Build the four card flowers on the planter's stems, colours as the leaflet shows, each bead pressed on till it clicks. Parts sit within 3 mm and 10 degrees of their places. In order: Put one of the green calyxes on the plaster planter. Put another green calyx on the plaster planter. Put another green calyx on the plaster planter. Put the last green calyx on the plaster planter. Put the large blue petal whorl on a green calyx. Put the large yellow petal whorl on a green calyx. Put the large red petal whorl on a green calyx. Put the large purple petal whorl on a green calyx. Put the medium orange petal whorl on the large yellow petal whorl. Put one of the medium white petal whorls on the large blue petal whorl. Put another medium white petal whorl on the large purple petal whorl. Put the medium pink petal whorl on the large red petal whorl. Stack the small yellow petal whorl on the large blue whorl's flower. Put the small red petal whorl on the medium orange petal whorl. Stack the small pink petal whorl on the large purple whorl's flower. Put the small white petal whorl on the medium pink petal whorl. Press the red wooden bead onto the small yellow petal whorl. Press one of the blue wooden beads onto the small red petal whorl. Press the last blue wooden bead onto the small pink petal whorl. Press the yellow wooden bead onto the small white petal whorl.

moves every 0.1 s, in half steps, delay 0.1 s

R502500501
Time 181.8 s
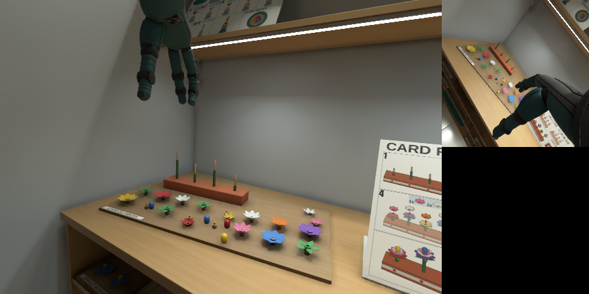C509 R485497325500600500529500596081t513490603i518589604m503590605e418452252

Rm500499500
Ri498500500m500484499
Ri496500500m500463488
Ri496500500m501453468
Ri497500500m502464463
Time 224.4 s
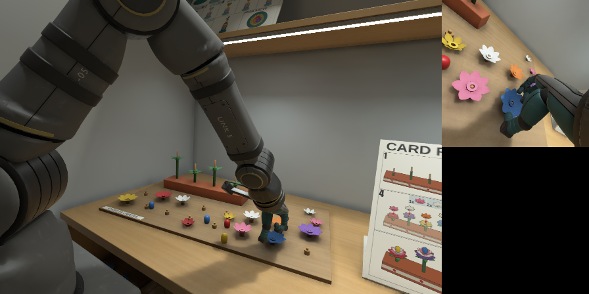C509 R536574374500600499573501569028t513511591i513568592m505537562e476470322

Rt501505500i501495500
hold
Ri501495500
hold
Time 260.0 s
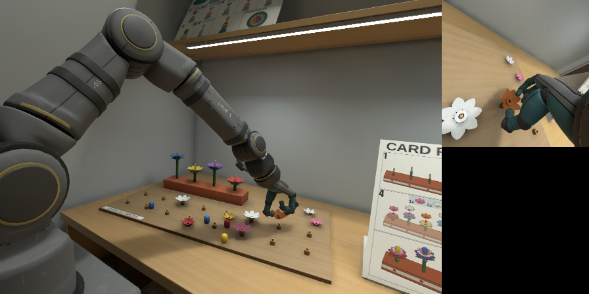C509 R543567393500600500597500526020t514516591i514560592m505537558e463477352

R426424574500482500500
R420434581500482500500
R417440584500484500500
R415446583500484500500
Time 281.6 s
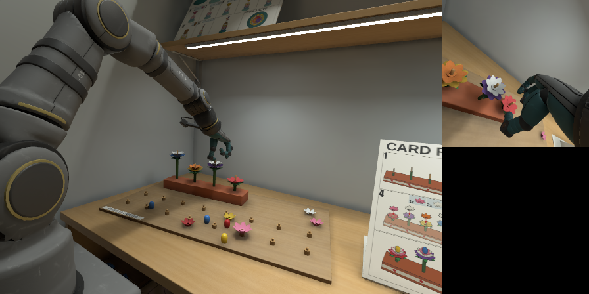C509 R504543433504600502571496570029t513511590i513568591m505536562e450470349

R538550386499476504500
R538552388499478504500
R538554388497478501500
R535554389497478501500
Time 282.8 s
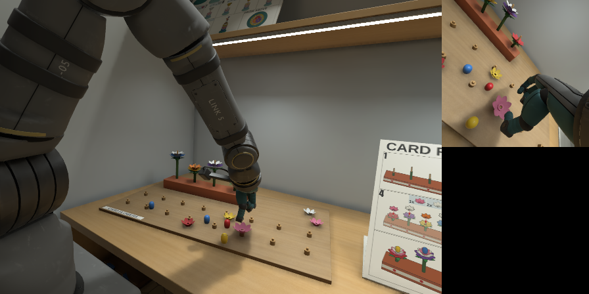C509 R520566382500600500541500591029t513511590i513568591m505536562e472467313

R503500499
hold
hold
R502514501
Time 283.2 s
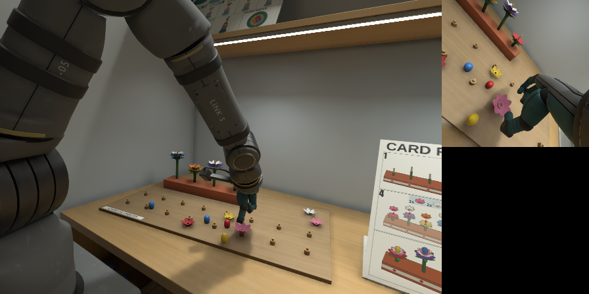C509 R520566382500600500541500591029t513511590i513568591m505536562e473468313

R502532501
R502542501
R500542500
R500528500
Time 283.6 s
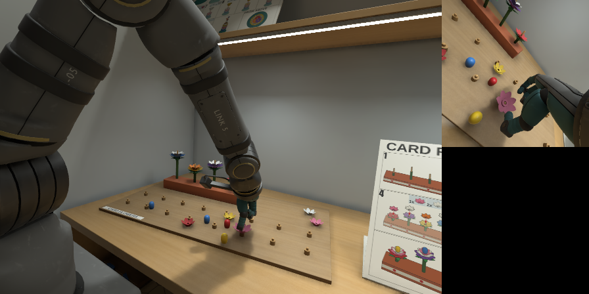C509 R520571382500600500541500591029t513511590i513568591m505536562e476470313

hold
hold
Rt500501500i500498500
Rt500505500i500495500
hold
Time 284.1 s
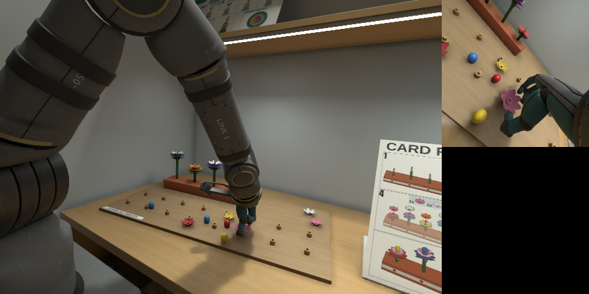C509 R520574382500600500541500591028t513512590i513567591m505536562e479471312

Ri501495500
Rt501502500i501495500
Ri501495500
Rt500498500i500495500
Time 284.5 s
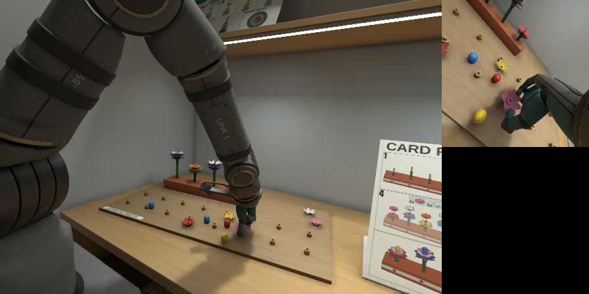C509 R520574382500600500541500591020t514516590i514561591m505536562e479471312

Rt500499500i500499500
Rm500500498
Rt500503499i500498499m500500497
hold
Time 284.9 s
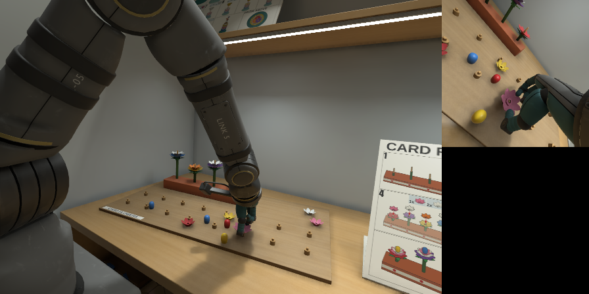C509 R520573382500600500541500591021t514515590i514560591m505537561e479471312

Rt500502500m500500498
Rm500500498
hold
hold
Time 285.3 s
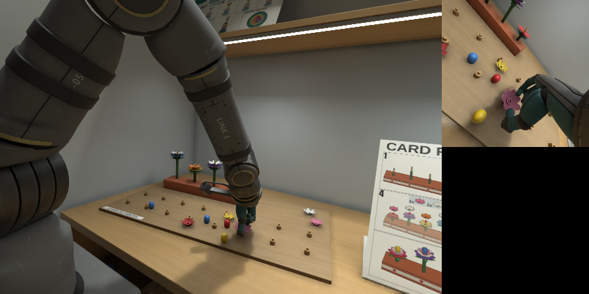C509 R520573382500600500541500591019t514516591i514560591m505537558e479471312

R499488502
R501470503
R501444522500508500500
R499422546500516500500
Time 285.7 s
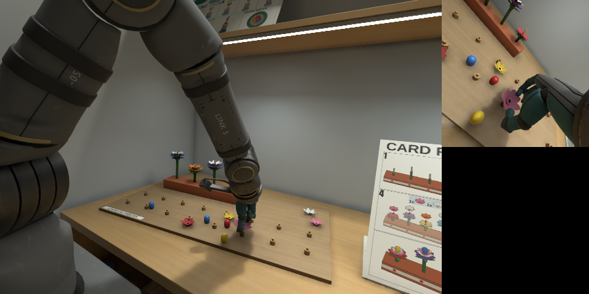C509 R520571382500600500541500591019t514516591i514560591m505537558e477470313

R497414577500524500500
R497418598500528500500
R496428613500528500500
R495438621500528500500
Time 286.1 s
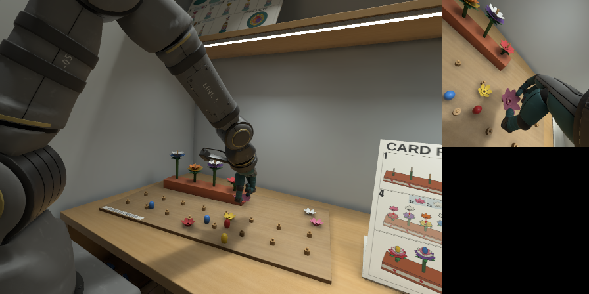C509 R520557395500600499554501584019t514516591i514560591m505537558e465465323

R495448623500528500500
R494458625501530498500
R495468627501530498500
R493478628503528499500
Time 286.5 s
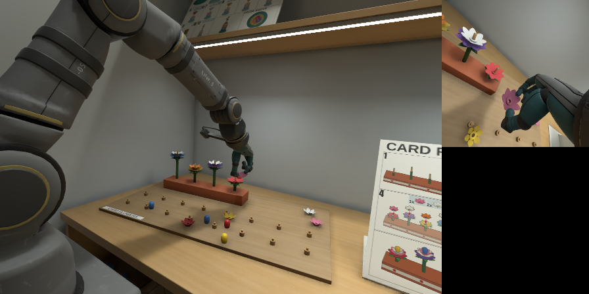C509 R519548416500600499567501574019t514516591i514560591m505537558e460467337

R494492612503524499500
R494502587503518499500
R497504552501512498500
hold
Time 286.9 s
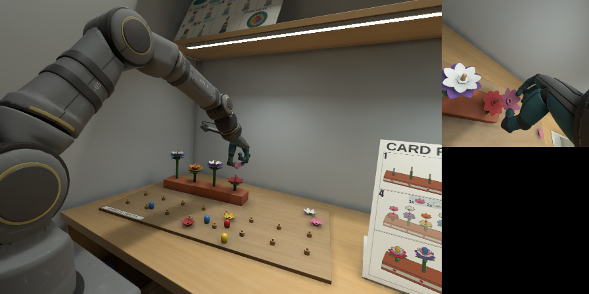C509 R518546435500600500577500564019t514516591i514560591m505537558e459475352

hold
hold
R500512500493498496500
R500526500486498491500
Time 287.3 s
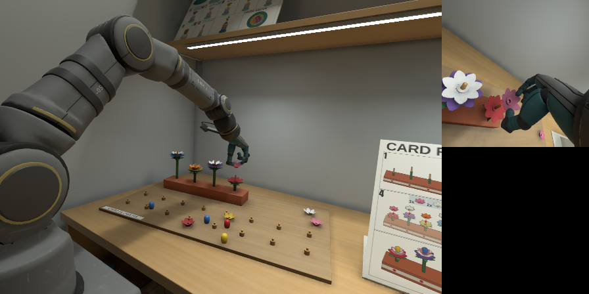C509 R518546436501600499578500563019t514516591i514560591m505537558e458477355

R500536500486498491500
R500540500
R501542498
R501546498
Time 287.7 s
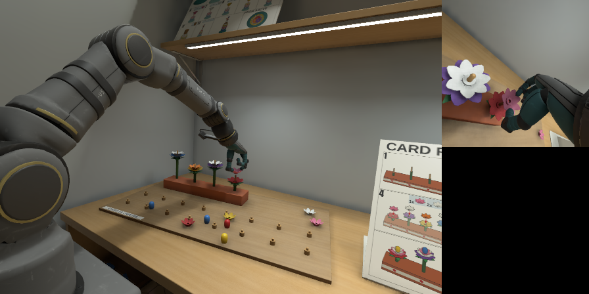C509 R518553436505600493577501564019t514516591i514560591m505537558e457480358

R501534498i500499500
Rt500499500i500501500
Rt500498500i500502500
Rt500497500i500502500
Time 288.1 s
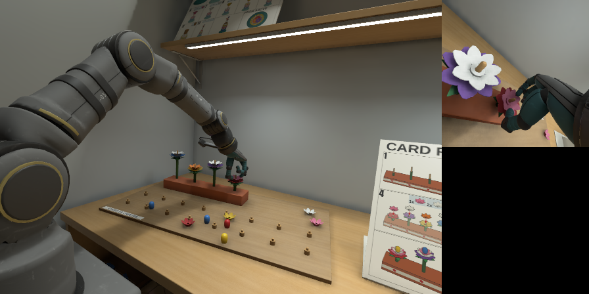C509 R518558436505600493577501564020t514516591i514560591m505537558e458482359

Rt499496500i499505500m500500501
Rt499496500i499506500m500500503
Rm500500504
hold
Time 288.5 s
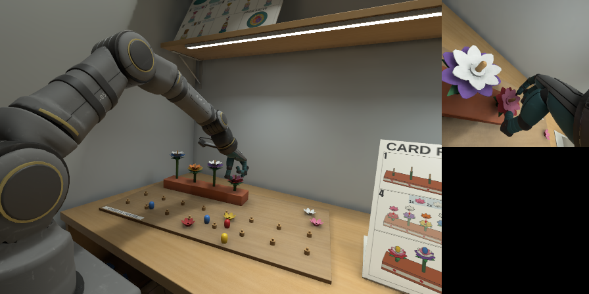C509 R518558436505600493577501564027t513512591i513566591m505536559e458482359

Rm500500502
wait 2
R500478500
R500458494
R495460465502502501500
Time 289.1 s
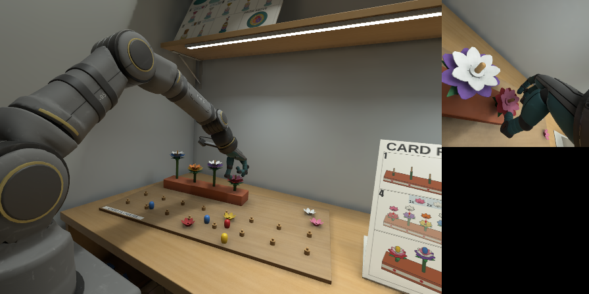C509 R518556436505600493577501564029t513511591i513567591m505536562e458481359

R489482427503504503500
R483520399505506504500
R481548386507508504500t500503500i500497500
R479570385506508506500i500498500
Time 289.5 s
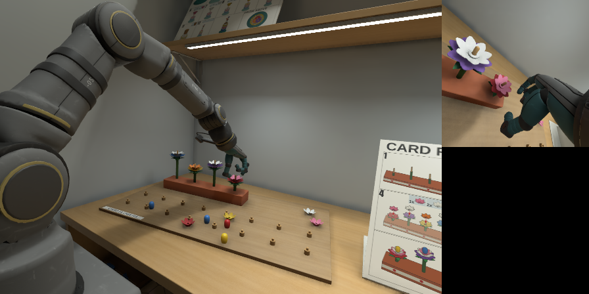C509 R516555424504600495579500562029t513511591i513567591m505536562e455474352

R480574390506508506500t500503500i500498500m500500498
R484562408504506506500t501500500m500500501
R488546430503504503500t500502499i500498499m500500499
R494524460t500499500i500499500m500500501
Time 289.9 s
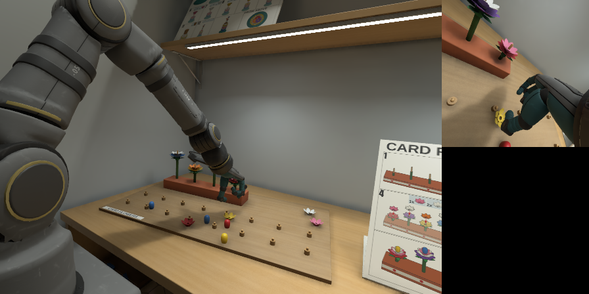C509 R512566406500600499581500558025t513513591i513565591m505536562e451469346

Rt500501500
R501502496500502500500
hold
R500500500
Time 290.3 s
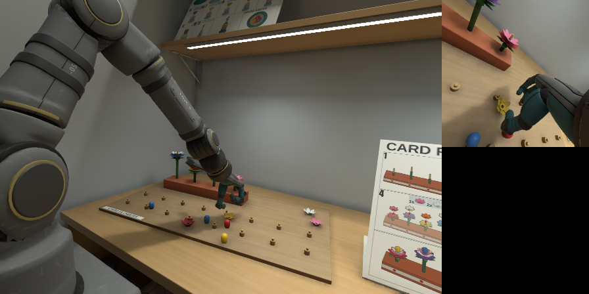C509 R512568403500600500582500558024t513514591i513564591m505536562e451469345

hold
hold
R500516500500498500500
R500534500
R500544500
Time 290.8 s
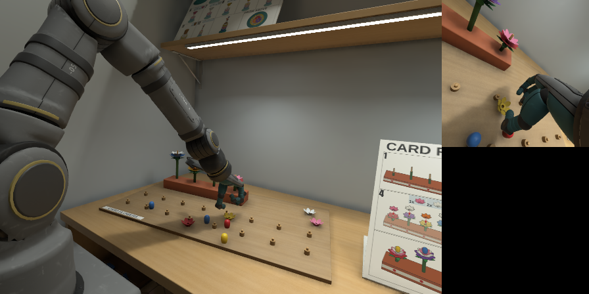C509 R512569403500600500582500557023t513514591i513564591m505536562e450469346

R502540501500498500500
R502524501
hold
hold
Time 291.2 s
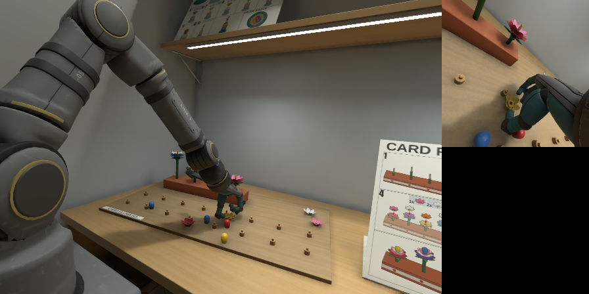C509 R512576403500600499581500558023t513514591i513564591m505536562e451472350

R501500498t500502500i500497500
Rt501504500i501495500
hold
Rt501503500i501495500
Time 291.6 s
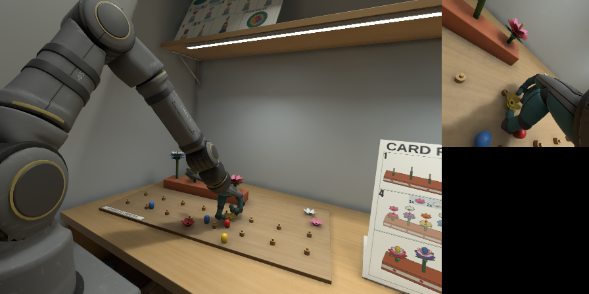C509 R512576403500600500581500559021t513516591i514562591m505536562e451472351

Ri500495500
Rt500503500i500495500
Rt500503500i500495500
Rt500499500i500499500
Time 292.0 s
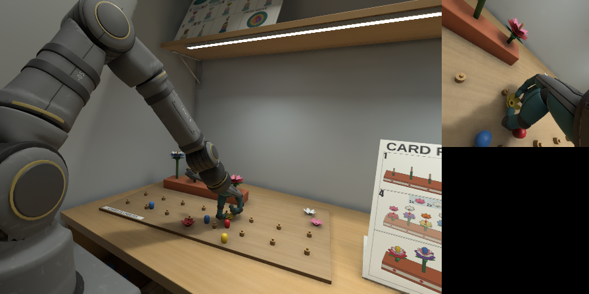C509 R512576403500600500581500559014t514519591i514556592m505536562e451472351

Rt500501499i500498499m500500499
Rm500500498
Rt500503499i500497499m500500497
hold
Rm500500498
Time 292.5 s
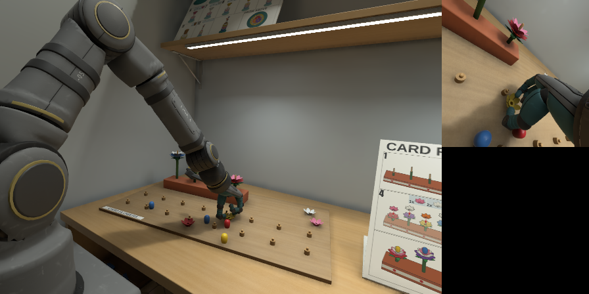C509 R512576402500600500581500559014t514520591i514556592m505536560e451472351

Rm500500498
R502498501
R502484501
R499464504
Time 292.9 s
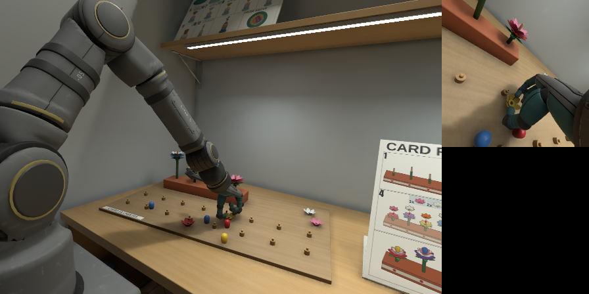C509 R512576403500600500581500559014t514520591i514556592m505536558e451472351

R484434522500492500500
R466412544500486500500
R449404565500480500500
R438408578499478502500
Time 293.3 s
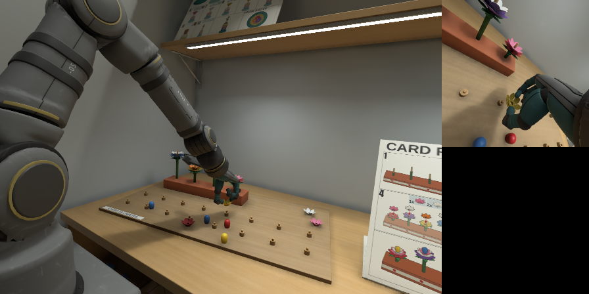C509 R508564407501600500578500563013t514520591i514556592m505536558e450468345

R431418586499476502500
R430424590501478503500
R426430593502478501500
R424432595500478500500
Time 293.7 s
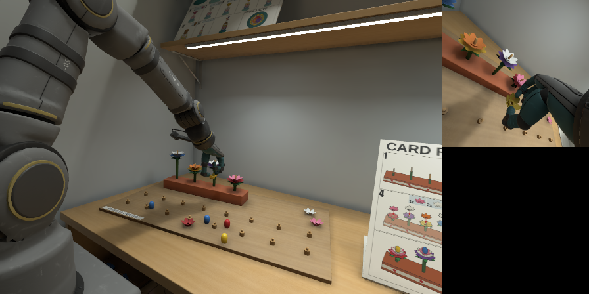C509 R496550422500600499569500573013t514520591i514556592m505536558e448466340

R423438597500478500500
R423442597500478500500
R423448598502478501500
R420454600502476501500
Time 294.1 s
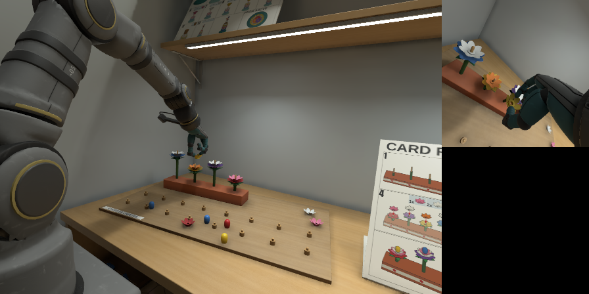C509 R483539439500600499559501581013t514520591i514556592m505536558e447468344

R417464603502476501500
R419472602500478500500
R433486585500482500500
R451496564502486501500
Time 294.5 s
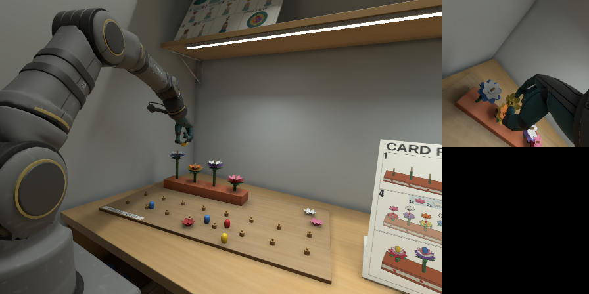C509 R468533457500600499547501588013t514520591i514556592m505536558e446474354

R471500535
R489500515
hold
hold
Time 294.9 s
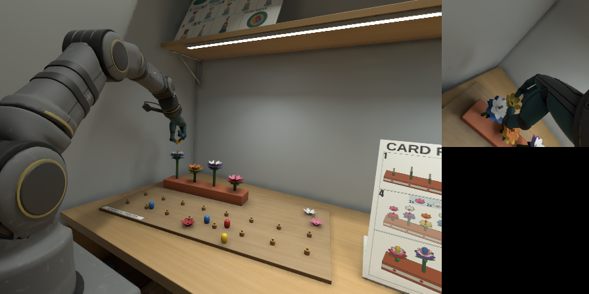C509 R463533463500600500543500590013t514520591i514556592m505536558e445480361

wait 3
R503498499
hold
hold
R503512499504500506500
R503524497509502510500
R503534497509502510500
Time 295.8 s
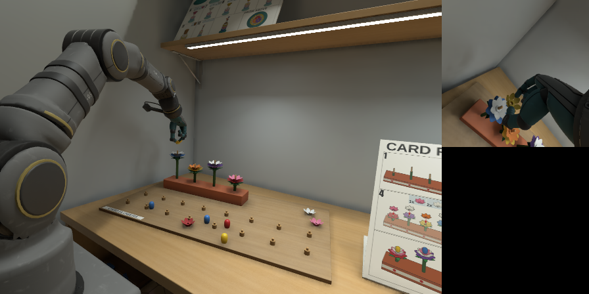C509 R463533463499600500543500590013t514520591i514556592m505536558e445480360

R501536498
R500536500
R502534501t500501500i501497499
R503524499t500501500i500499500
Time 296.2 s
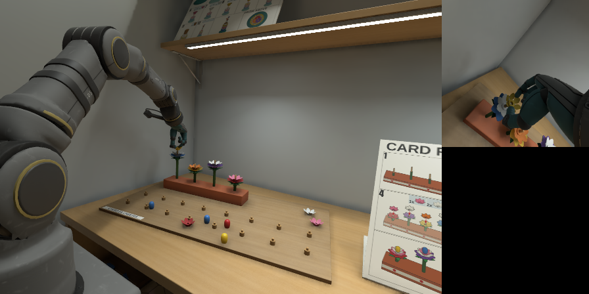C509 R463540463495600504543498590013t514520591i514556592m505536558e446479360

Rt500499500i500501500
Rt500498500i500502500
Rt500497500i500503500
Rt499496500i499506500m500500501
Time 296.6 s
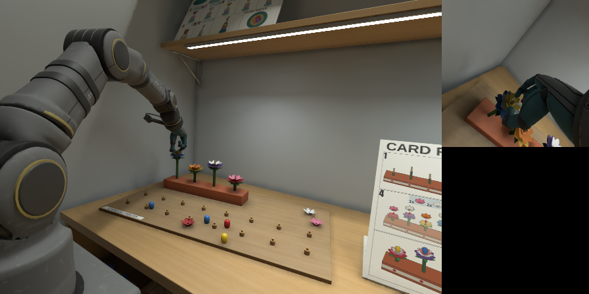C509 R463543463495600505543498590015t514520591i514557592m505536558e446480360

Rt499495499i499507499m500500503
Rm500500504
Rt500498500
Rm500500502
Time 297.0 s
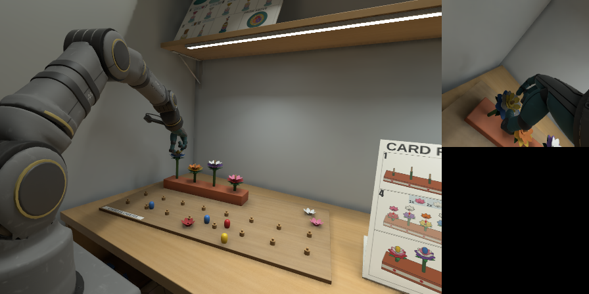C509 R463543463495600505543498590023t513514590i514564591m505536560e446480360

hold
hold
R501482498
R502468494502502501500
R508464475502516501500
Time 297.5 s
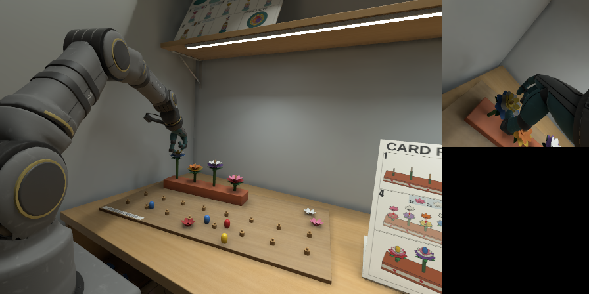C509 R463542463495600504544498590024t514514591i513565591m505536562e446480360

R513476454504530501500
R518496434504542501500
R520514427504546501500
R524526424503548503500
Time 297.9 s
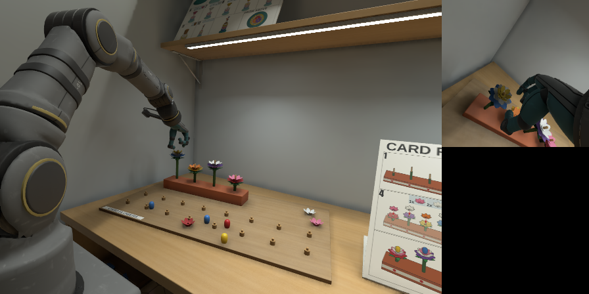C509 R465538455496600508559496581024t514514591i513565591m505536562e442474355

R524530424503548503500
R523532425503548503500
R521534425504548501500
R520536427504548501500e480488477
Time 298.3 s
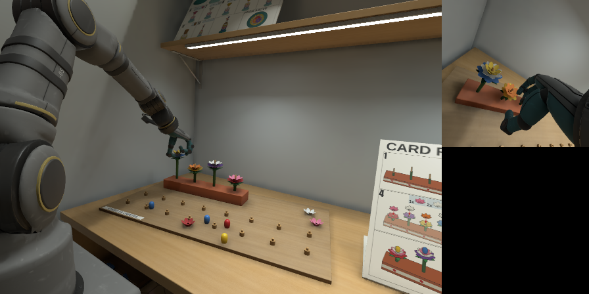C509 R469544442497599511579496561024t514514591i513565591m505536562e436470348

R520536427504548501500
R520536427504548501500
R520536427504546501500
R520538427503546503500
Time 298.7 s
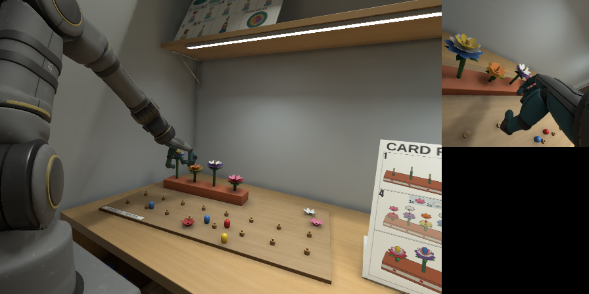C509 R472550429500599514593495535024t514514591i513565591m505536562e433468344

R522538429503548503500
R522536427503548503500
R520536427504548501500
R520536427504546501500
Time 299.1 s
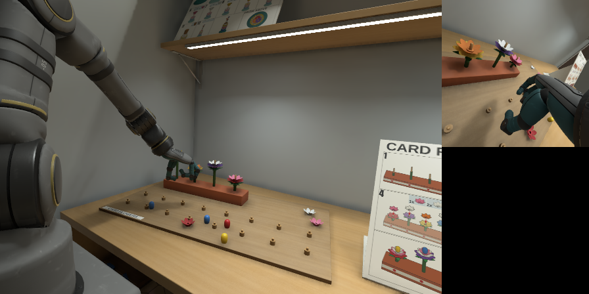C509 R476557417502599517600496508024t514514591i513565591m505536562e431467343

R520536427504546501500
R520534427503548503500
R520532427503548503500
R521530425503548503500
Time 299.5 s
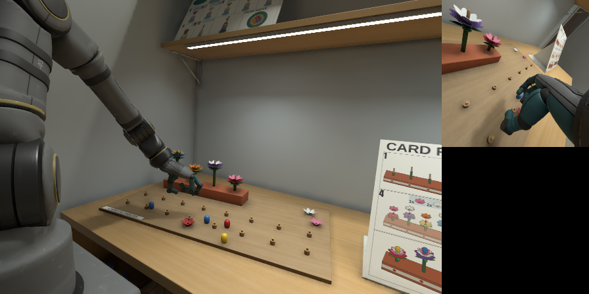C509 R479563404506598518598498479024t514514591i513565591m505536562e429467342

R520528427504546501500
R519522439502538501500
R513516454502528501500
R509508473499516502500
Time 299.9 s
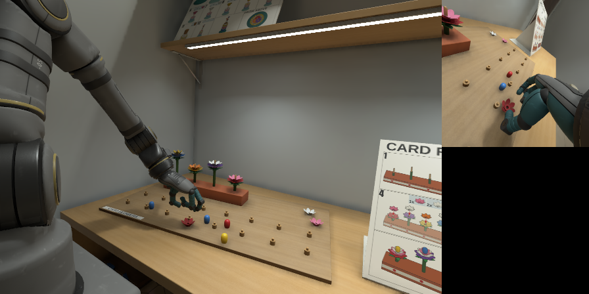C509 R483568392510598518589499455024t514514591i513565591m505536562e429468343

hold
hold
R502500501500500500500
hold
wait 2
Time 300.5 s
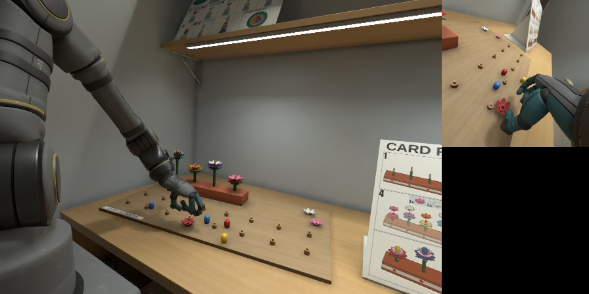C509 R483569390510598518587500450024t514514591i513565591m505536562e429468343

hold
R500500500
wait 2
R501518503
R502534507500498500500
R503542509
R504538508
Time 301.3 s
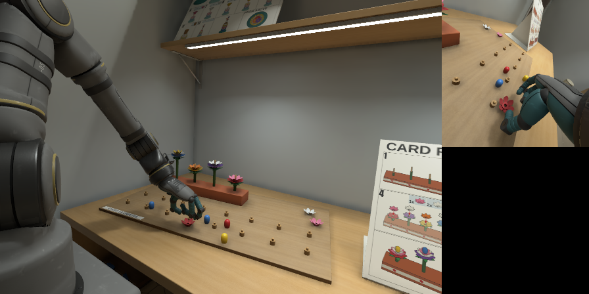C509 R483572390510598518587500451024t514514591i513565591m505536562e428469345

R505524504
hold
hold
Rt500503500i500497500
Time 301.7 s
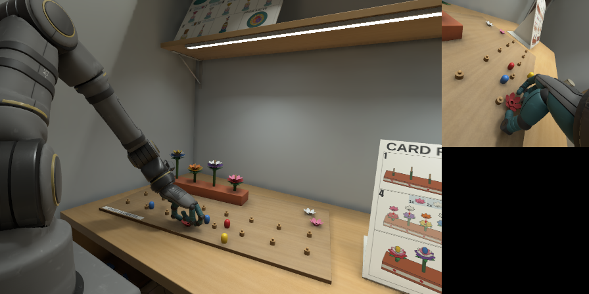C509 R484576391510598518587500451024t514514591i513565591m505536562e427472350

Rt500505499i500495500
hold
Rt500503500i500495500
Ri500495500
Ri501495500
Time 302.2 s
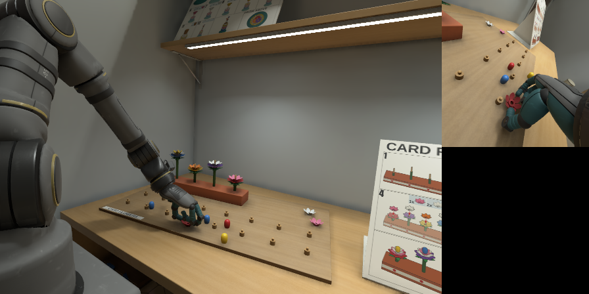C509 R484576391510598518587500451017t513518590i514560591m505536562e427472350

Rt501503500i501495500
Rt501504500i501495500
Rt500501499i500499499
Rt500501499i500498499m500500498
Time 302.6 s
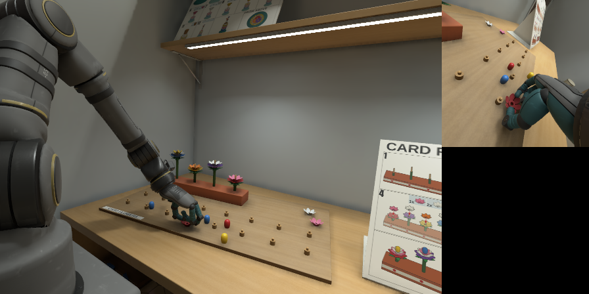C509 R484576391510598518587500451014t514520591i515555592m505536562e427472350

hold
Rm500500497
hold
hold
R502484501m500500498
